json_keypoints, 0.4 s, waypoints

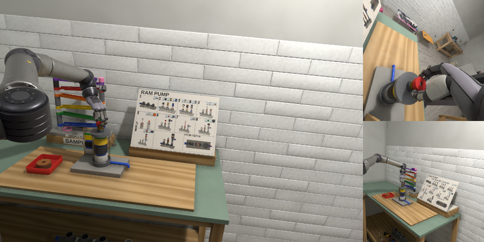R 472 -353 228, 0 1 -100, -93 -36 0, 32, tips 13 17 105, 20 62 106, 5 61 105, -8 34 55. Base. Camera -521 -266 611, 85 -40 -34, -40 -91 9
{"arm": {"points": [471.3, -354.1, 348.0, 495.8, -344.1, 228.2, 447.5, -362.8, 227.9], "thumb": [12.8, 17.0, 104.6], "index": [20.4, 61.6, 105.6], "middle": [5.0, 61.2, 105.5], "ring": [-8.3, 34.1, 55.3]}, "base": [0.0, 0.0, 0.000]}

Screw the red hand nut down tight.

{"arm": {"points": [470.9, -354.6, 349.7, 483.2, -343.9, 229.7, 457.9, -365.1, 229.7], "thumb": [13.4, 28.3, 102.3], "index": [19.4, 55.5, 104.6], "middle": [5.0, 55.7, 103.6], "ring": [-8.3, 34.1, 53.3]}, "base": [-0.1, 0.1, 0.000]}
